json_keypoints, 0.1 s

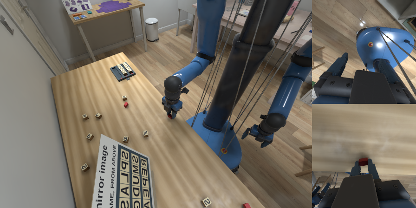R 283 -255 805, 0 0 -100, -27 -96 0, 25. L 134 211 625, 0 0 -100, -8 -100 0, 94. Base. Camera 703 -89 1448, -54 -33 -77, -46 88 -6
{"right": {"points": [283.2, -255.0, 925.1, 289.0, -233.6, 805.0, 276.7, -276.6, 805.1]}, "left": {"points": [133.9, 211.0, 744.8, 128.9, 154.3, 624.8, 138.3, 267.9, 624.9]}, "base": [0.0, 0.0, 0.000]}

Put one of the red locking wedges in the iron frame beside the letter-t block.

{"right": {"points": [283.7, -256.2, 929.9, 288.3, -239.6, 809.8, 278.8, -273.0, 809.9]}, "base": [-0.1, 0.0, 0.000]}
